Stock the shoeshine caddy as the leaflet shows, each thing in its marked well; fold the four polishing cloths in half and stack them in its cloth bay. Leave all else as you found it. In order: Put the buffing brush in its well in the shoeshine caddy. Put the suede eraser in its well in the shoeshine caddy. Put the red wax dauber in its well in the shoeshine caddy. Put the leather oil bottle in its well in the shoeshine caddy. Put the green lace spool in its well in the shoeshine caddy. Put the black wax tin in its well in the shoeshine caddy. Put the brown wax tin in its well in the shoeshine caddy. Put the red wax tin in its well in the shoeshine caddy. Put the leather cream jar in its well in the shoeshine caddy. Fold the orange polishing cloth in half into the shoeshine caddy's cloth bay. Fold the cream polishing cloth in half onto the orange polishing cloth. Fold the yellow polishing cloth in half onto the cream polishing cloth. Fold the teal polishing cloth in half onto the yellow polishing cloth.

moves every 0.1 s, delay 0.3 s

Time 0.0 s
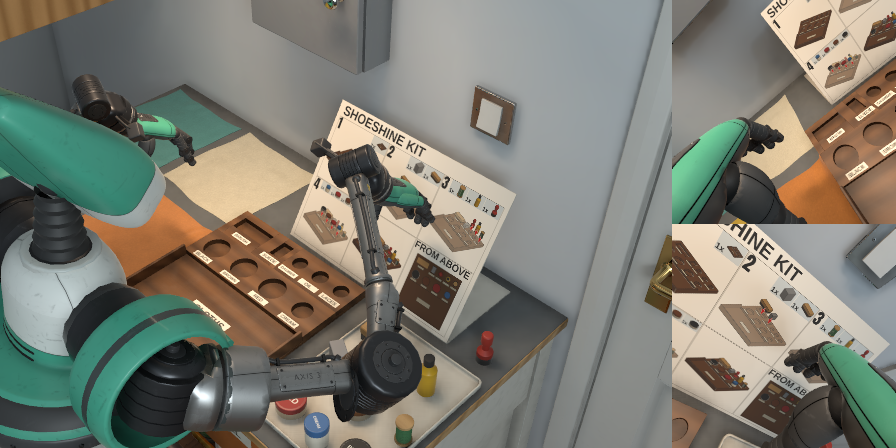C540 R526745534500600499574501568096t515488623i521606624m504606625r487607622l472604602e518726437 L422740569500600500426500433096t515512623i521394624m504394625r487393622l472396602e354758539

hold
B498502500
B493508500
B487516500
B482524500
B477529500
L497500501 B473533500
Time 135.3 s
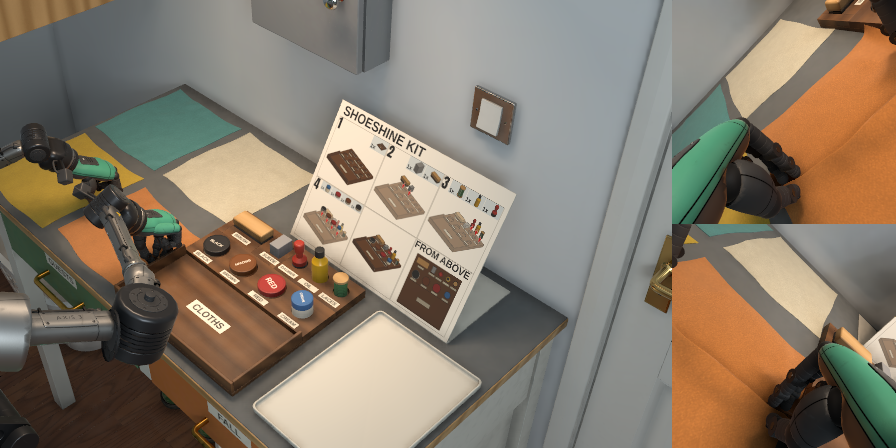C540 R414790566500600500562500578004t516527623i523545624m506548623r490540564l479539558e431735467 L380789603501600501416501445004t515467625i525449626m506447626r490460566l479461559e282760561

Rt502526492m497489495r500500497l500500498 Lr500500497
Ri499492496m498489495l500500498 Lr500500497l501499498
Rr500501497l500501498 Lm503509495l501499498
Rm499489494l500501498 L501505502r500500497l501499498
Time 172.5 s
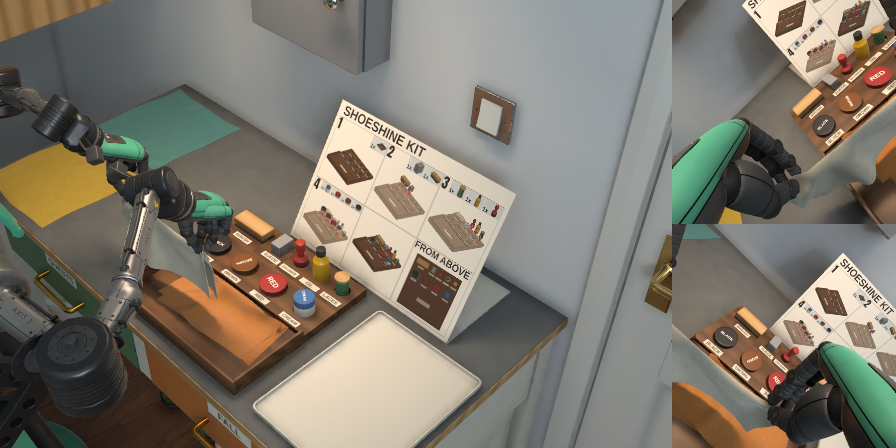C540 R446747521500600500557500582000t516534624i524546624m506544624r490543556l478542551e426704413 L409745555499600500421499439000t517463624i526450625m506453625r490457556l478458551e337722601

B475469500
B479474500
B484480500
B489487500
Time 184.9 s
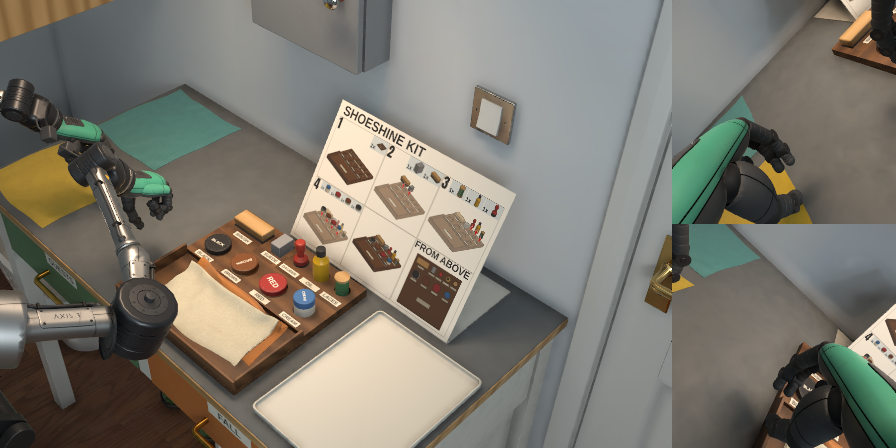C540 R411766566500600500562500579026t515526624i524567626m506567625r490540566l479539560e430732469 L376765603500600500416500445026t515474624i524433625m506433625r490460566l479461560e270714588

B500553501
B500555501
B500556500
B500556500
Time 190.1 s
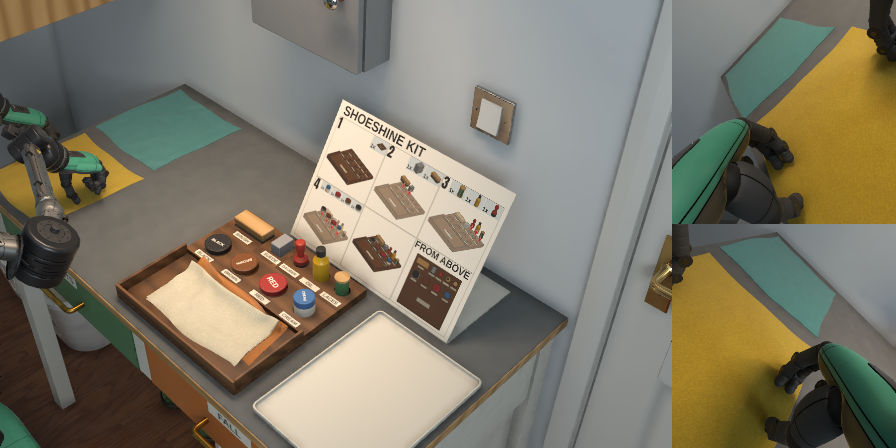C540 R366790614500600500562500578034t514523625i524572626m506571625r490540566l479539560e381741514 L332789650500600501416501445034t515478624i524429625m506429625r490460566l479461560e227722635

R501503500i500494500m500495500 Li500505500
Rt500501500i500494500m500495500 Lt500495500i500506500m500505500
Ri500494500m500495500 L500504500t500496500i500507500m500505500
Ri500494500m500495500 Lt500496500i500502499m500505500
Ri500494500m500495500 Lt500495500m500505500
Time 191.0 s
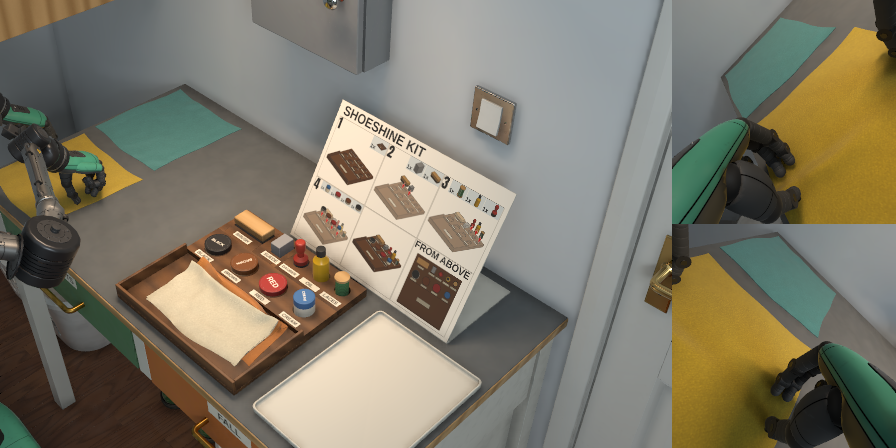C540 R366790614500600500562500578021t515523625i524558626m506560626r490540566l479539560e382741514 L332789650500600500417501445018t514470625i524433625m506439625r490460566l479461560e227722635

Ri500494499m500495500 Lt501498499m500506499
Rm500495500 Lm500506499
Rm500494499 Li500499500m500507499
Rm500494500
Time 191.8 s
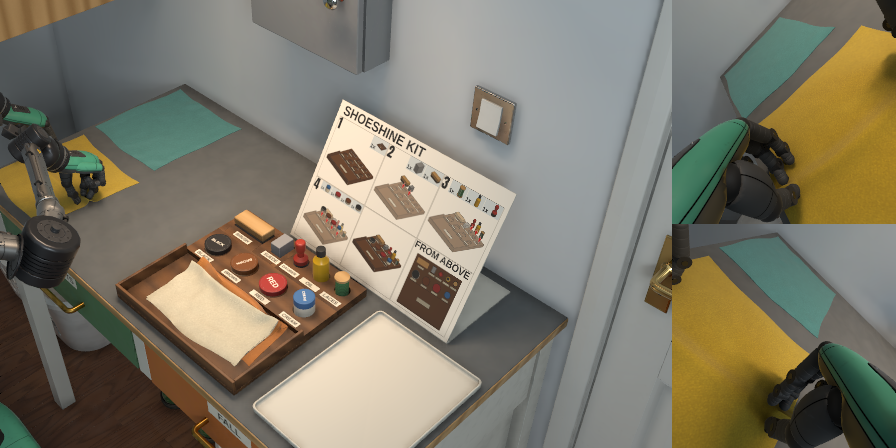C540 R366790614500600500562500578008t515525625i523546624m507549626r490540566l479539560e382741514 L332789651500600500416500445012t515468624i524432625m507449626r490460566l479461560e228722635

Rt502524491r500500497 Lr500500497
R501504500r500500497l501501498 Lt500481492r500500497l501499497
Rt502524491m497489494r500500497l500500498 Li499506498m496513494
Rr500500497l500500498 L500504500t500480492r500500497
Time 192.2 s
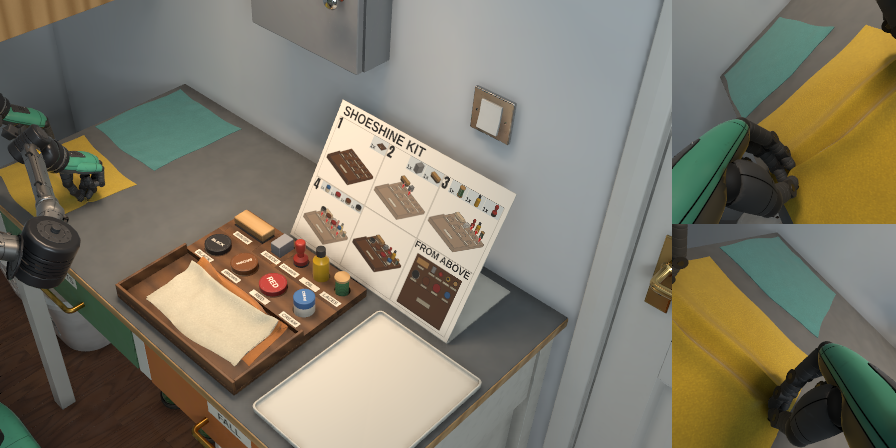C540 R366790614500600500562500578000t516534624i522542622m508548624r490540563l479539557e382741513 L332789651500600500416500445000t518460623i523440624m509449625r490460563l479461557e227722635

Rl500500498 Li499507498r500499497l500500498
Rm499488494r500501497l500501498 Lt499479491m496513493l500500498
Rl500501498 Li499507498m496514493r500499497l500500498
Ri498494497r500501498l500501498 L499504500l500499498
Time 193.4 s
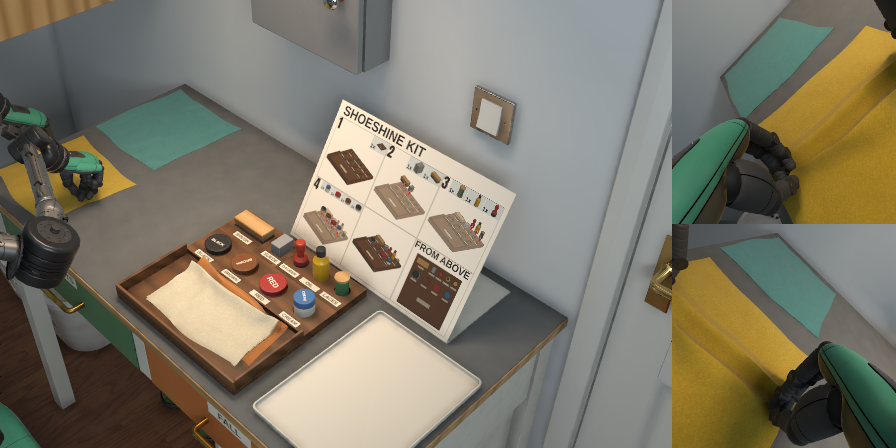C540 R366790614500600501562500578000t515534624i521542622m505547625r490543556l478542551e381742513 L332789650500600500416500445000t519459623i523441624m507451625r490457556l478458550e228722635

hold
R501501499 L499501501
R501498499 L499498501
R501494500i498493496 L499494501i499508498
R501489500 L499489501t499479491
R501485499 L499485500i499508497m498513493
R500484499 L500484499t499479491
R500486500t503520492i497491496 L500486500m498513493
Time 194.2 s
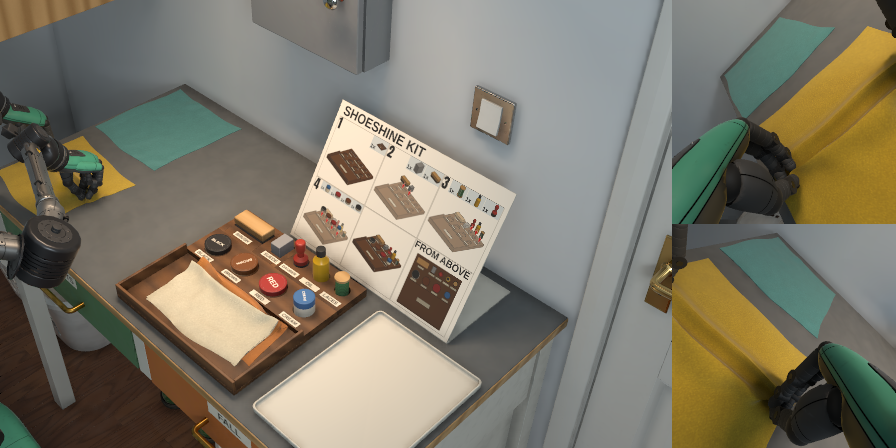C540 R366789614500600500562500578000t515536623i522543623m505547625r490543556l478542551e382741513 L332788651500600500416500445000t519458623i523441624m507452625r490457556l478458550e227722635

R500488500 L500488500
L500493500
R500497500t503519492
Rt503519492i496496497m500495495
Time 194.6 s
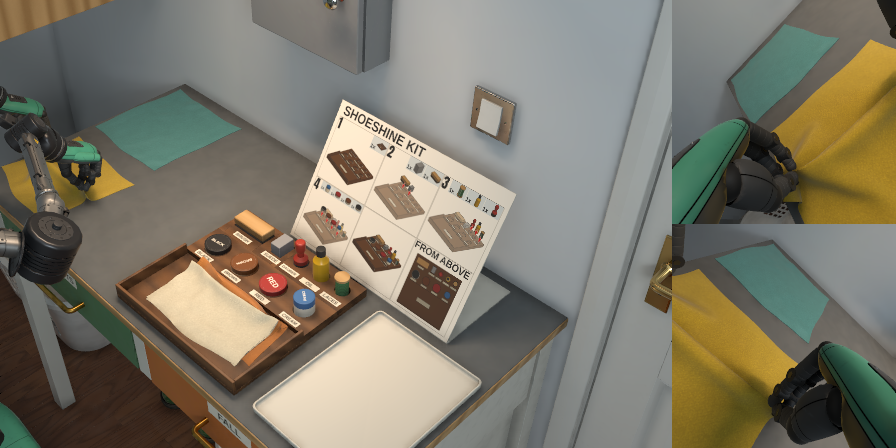C540 R366783613500600500562500578000t515540622i523545624m505544623r490543556l478542551e383739514 L331781650500600500417500445000t520455622i523441624m505455624r490457556l478458550e226720636

hold
Ri497495497
Rt503514495i499495497m501496497r500501499l500501499
Rt502509496i501502500m501499498r500500501l501500500
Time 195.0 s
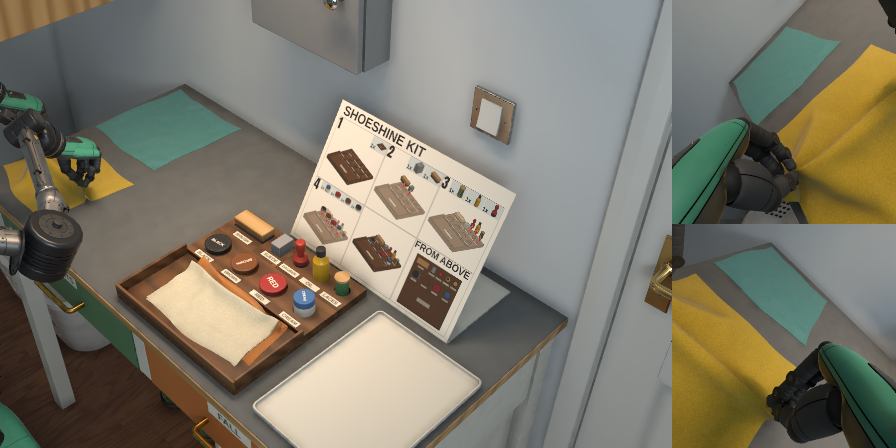C540 R366781614500600500562500578000t515540622i524544623m505544623r490543556l478542551e383739514 L331780651500600500417500445000t520455622i523441624m506455624r490457556l478458550e226719636

R499500500t501496500i502512502m500511502r500500503l500499502
R498500501t500484501i504525503m500519502r500497508l501497507 L500499500
R497500502t499481502i501522501m500522503r500497509l501497507
R496499502t500485502m501516502
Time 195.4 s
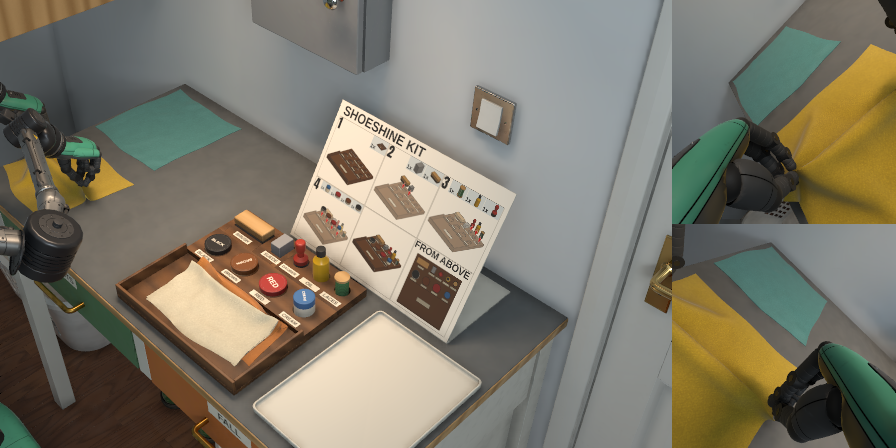C540 R366781614500600500562500578000t514540622i523545624m506546623r490543555l478542551e383739514 L331780650500600500417500445000t520455622i523441624m506455624r490457556l478458550e226719636

R496499502t500494501i499506499m500508500l501499502
R497500502l500500502
R497502502r500500501
R498503501t501501500i499500500m501500500
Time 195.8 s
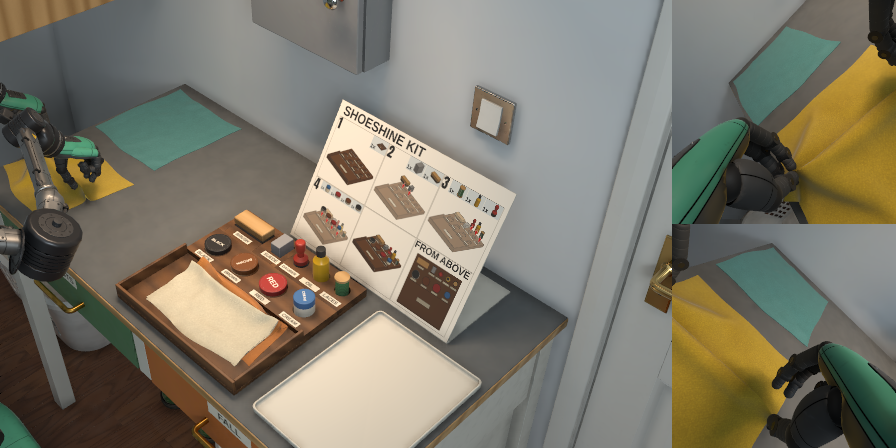C540 R365781614500600500562500578030t514524624i525569626m506568626r490540565l479539558e382739515 L331780651500600500417500445000t520455622i523441624m506455624r490457556l478458550e226719636

R499505501
R499507500
R499509500
R500510500
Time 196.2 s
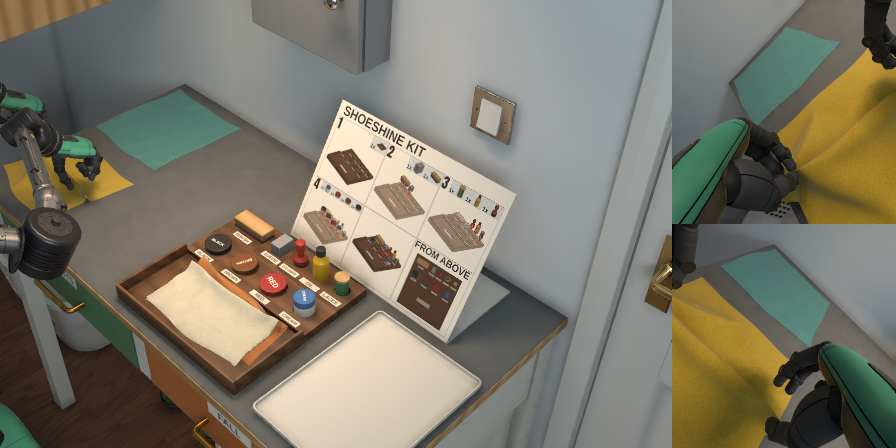C540 R364781615500600500562500578033t514523624i524571625m506571625r490540566l478539560e382739516 L331780651500600500417500445000t520455622i523441624m506455624r490457556l478458550e226719636

R500511500
R500510500
R500508499
R500506500
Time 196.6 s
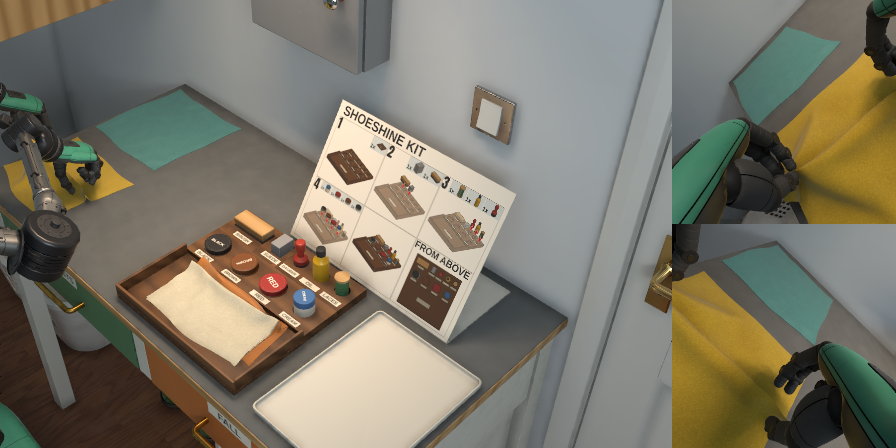C540 R364785615500600500562500578032t515523624i524570626m507571625r490540566l478539560e381741516 L331780651500600500417500445000t520455622i523441624m506455624r490457556l478458550e226719636

R500504500
R499502500
hold
R500500500
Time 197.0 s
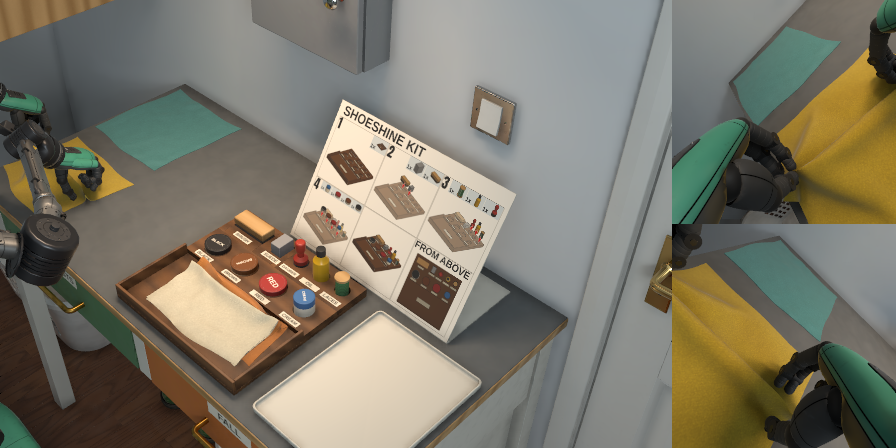C540 R364789615500600500562500578032t515523624i524570626m507571625r490540566l478539560e380742515 L331780651500600500417500445000t520455622i523441624m506455624r490457556l478458550e226719636

hold
Ri500498500m500499500
Rt500504500i500495500m500495500
Ri500495500
Rt500504500i500494500m500495500
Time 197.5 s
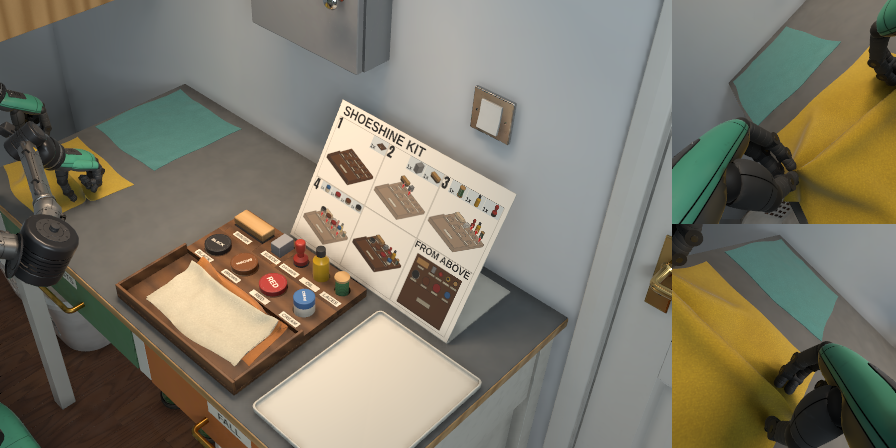C540 R364790615500600500562500578032t515523624i524570626m507571625r490540566l478539560e380742515 L331780651500600500417500445000t520455622i523441624m506455624r490457556l478458550e226719636

Rt500504500i500494500m500495500
Ri500494500m500495500
Rt500503500i500494500m500495500
Rt500503500i500494500m500495500
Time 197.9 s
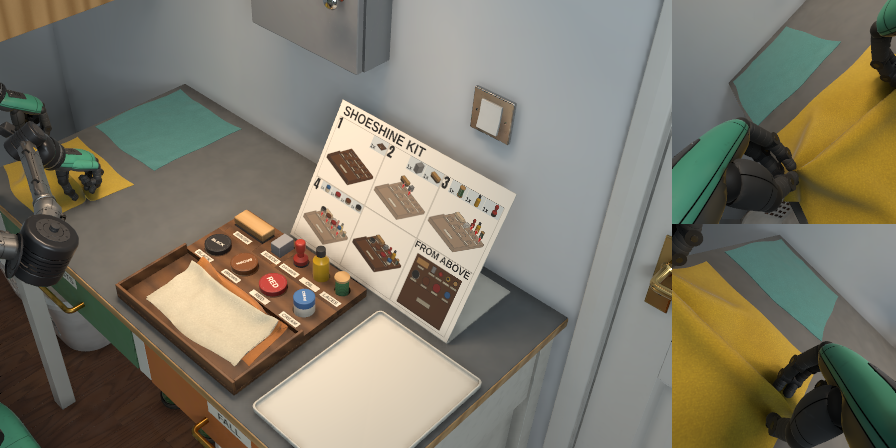C540 R364790615500600500562500578021t515528624i524563626m507564625r490540566l478539560e380742515 L331780651500600500417500445000t520455622i523441624m506455624r490457556l478458550e226719636

Rt500504500i500494500m500495500
Rt500504500i500494500m500495500
Rt500504500i500494499m500494500
Rt500504500i500493499m500494500
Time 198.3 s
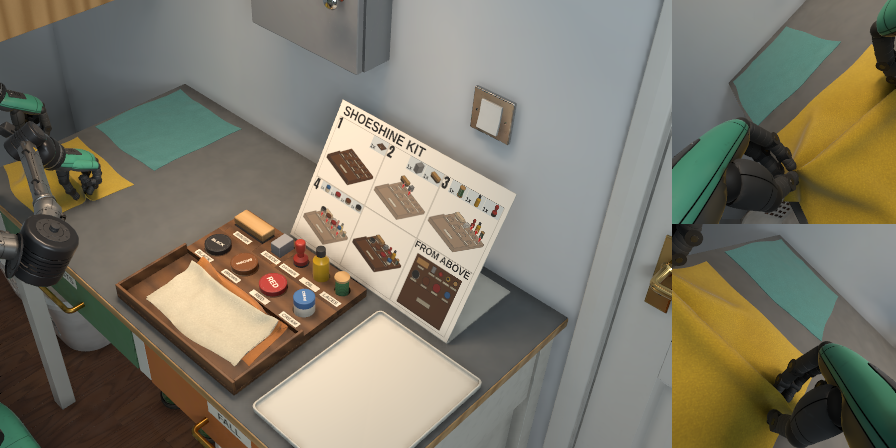C540 R364790615500600500562500578012t515531624i524557626m507559625r490540566l478539560e380742515 L331780651500600500417500445000t520455622i523441624m506455624r490457556l478458550e226719636

Rt499504500i500494499m500494500
Rt499505500m500494499
Rt500507500m499494499
Rt500505498i499498499m499496498
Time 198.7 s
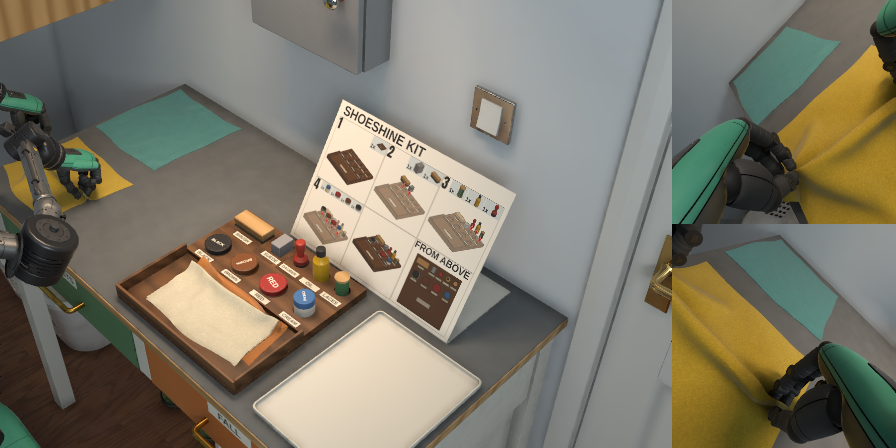C540 R364790615500600500562500578002t516534625i524550626m507553626r490540566l478539560e380742515 L331780651500600500417500445000t520455622i523441624m506455624r490457556l478458550e226719636

Rt501516494i497493497m498491495r500501498l500500498
Rt502525490i495488495m498486492r500500497l501500497
Rt503530488i495486494m498484492
Rm498485492r500500497l501501497
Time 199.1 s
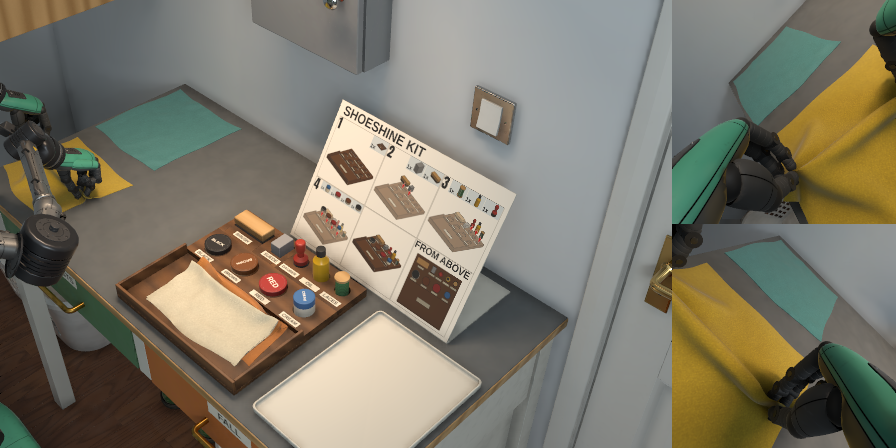C540 R364789615500600500562500578001t515535625i525549625m506551627r490540566l478539560e380742515 L331780651500600500417500445000t520455622i523441624m506455624r490457556l478458550e226719636

Rr500500497
Ri499486494l501501498
Rr500500497l500500498
Rl500500498
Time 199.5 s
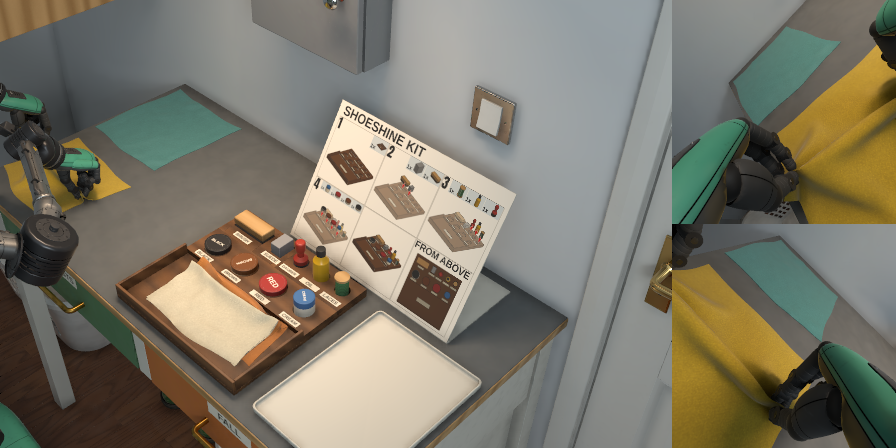C540 R364789615500600500562500578000t514534625i519549625m507549626r490540562l479540556e380742515 L331780650500600500417500445000t520455622i523441624m506455624r490457556l478458550e226719636

Rr500501497l500500498
Rr500501497l500501498
hold
Rr500501498l500501499
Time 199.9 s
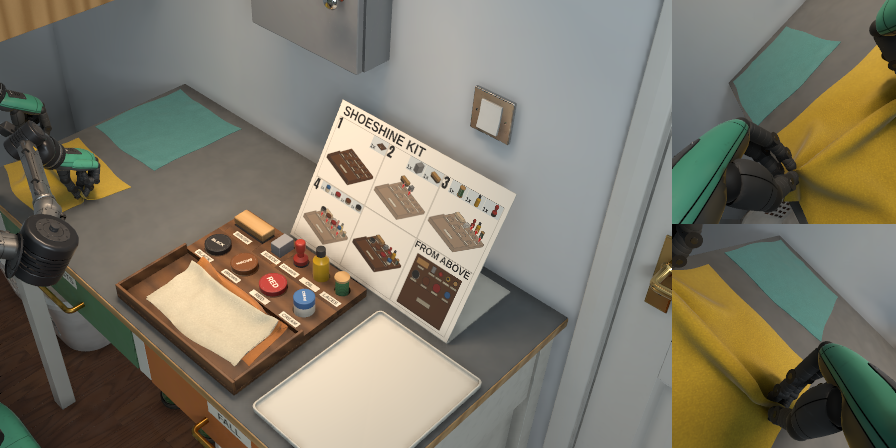C540 R364789615500600500562500578000t515534625i524548625m507549626r490540559l479540554e380742515 L331780650500600500416500445000t520455622i523441624m506455624r490457556l478458550e226719636

Rr500501499l500501499
hold
Rr500502499
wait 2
R500499499 L500498500
R500497499 L500496500
R500493500 L500492500
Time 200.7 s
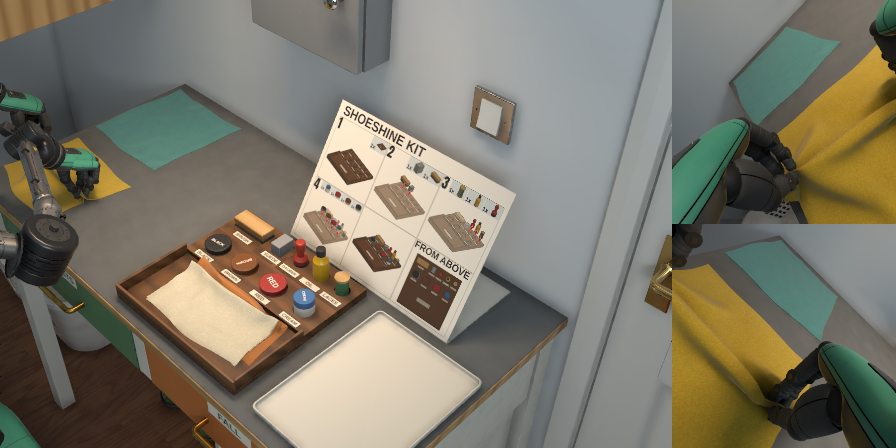C540 R364789615500600500562500578000t515534625i524548625m507549626r490543556l478542551e380742515 L331780651500600500417500445000t520455622i523441624m506455624r490457556l478458550e226719636

R500488500 L500489500
R500484500 L500485500
R500481500e505491503 L500481500
R500477500e505489503 L500478500
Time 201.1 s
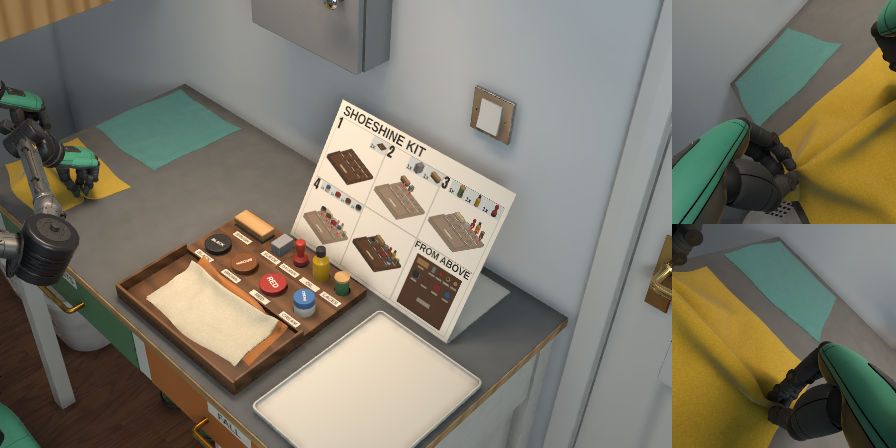C540 R364787615500600500562500578000t515534625i524548625m507549626r490543556l478542551e380742515 L331777651500600500417500445000t520455622i523441624m506455624r490457556l478458550e226719636

R500476499 L500477499
R500475500 L500476500
R500476500 L500476500
R500475500 L500476500
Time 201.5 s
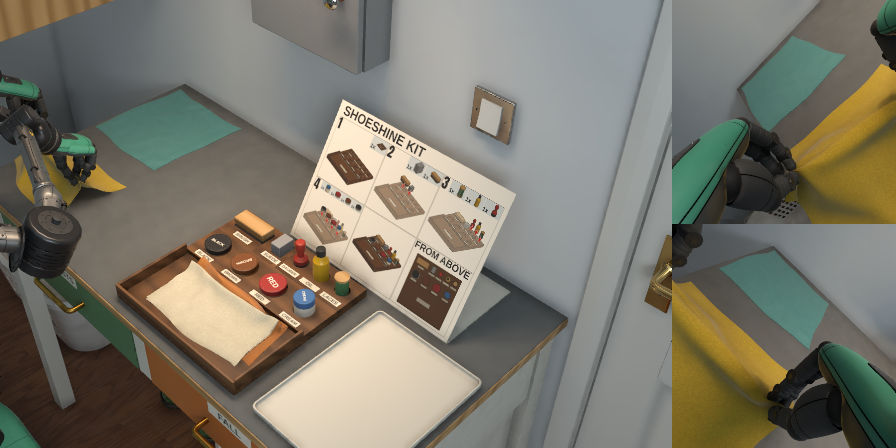C540 R364778615500600500562500578000t515534625i524548625m507549626r490543556l478542551e382739516 L331769651500600500417500445000t520455622i523441624m506455624r490457556l478458550e225717636

R500475500 L500476500
R499475500 L500476499
R499475500 L501476498
R500476499e504488505 L502477495
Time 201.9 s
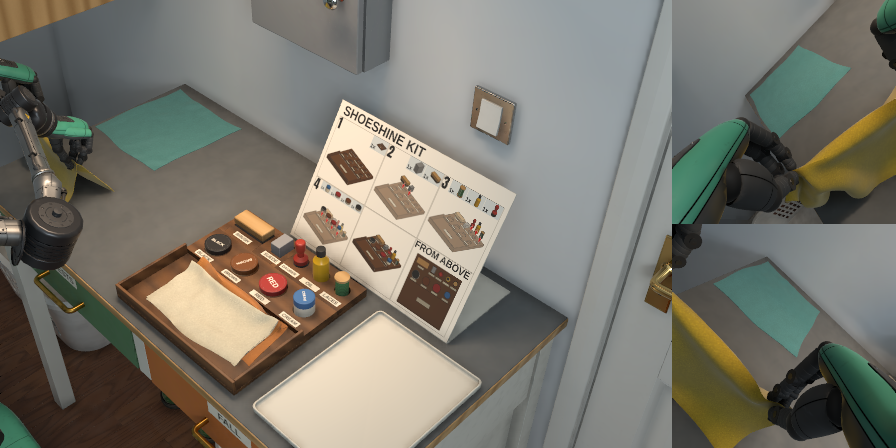C540 R364768615500600500562500578000t515534625i524548625m507549626r490543556l478542551e383735518 L331759650500600500417500445000t520455622i523441624m506455624r490457556l478458550e225714636

R502475498e504487503 L504479492
R503477494e505490499 L506484487
R504479489 L508488482500499500500
R507485484 L508494479
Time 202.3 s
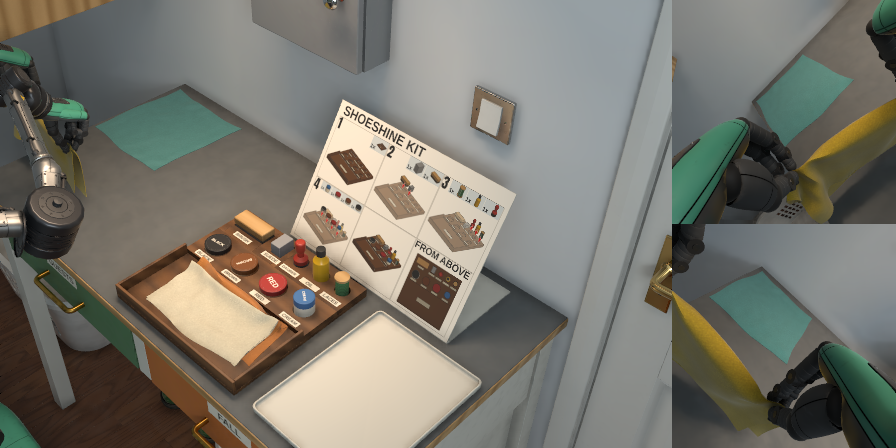C540 R364757615500600500562500578000t515534625i524548625m507549626r490543556l478542551e384731520 L332749649500600500416500445000t520455622i523441624m506455624r490457556l478458550e226712637

R510489481 L509496478
R511495479500499500500 L509499478e513500503
R510498478 L509499478e514500503
R510500478 L509499478500499500500e515501503
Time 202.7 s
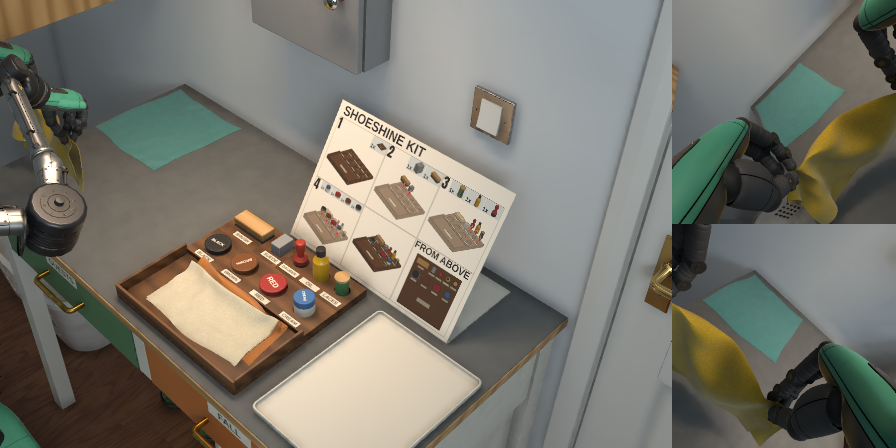C540 R366750610500600500562500578000t515534625i524548625m507549626r490543556l478542551e387728518 L335745641500600500417500444000t520455622i523441624m506455624r490457556l478458550e230712638

R511500478499499500500 L509500478
R511500478 L509500478
R510500478 L509500478
R510499478 L509500478500499500500
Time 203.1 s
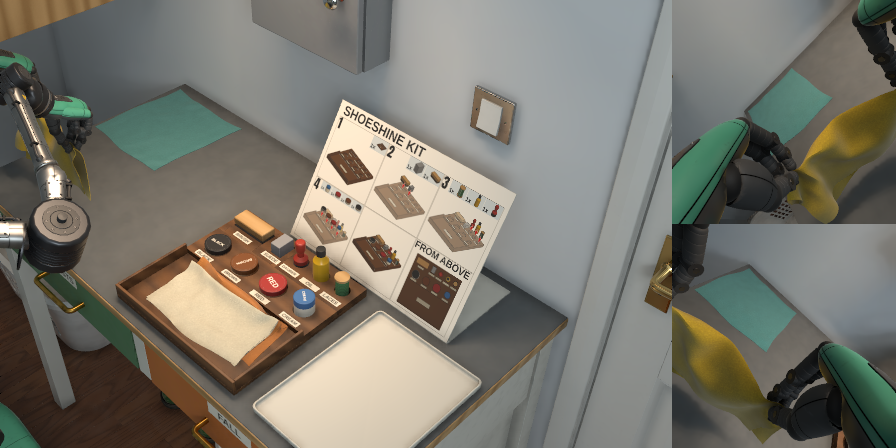C540 R371749600500600501561499579000t515534625i524548625m507549626r490543556l478542551e390728508 L339744632500600500417500443000t520455622i523441624m506455624r490457556l478458550e236713639

R511499478 L509500478
R511500478500499500500 L509499478
R511500478 L509499478
R510499478 L509500478500499500500
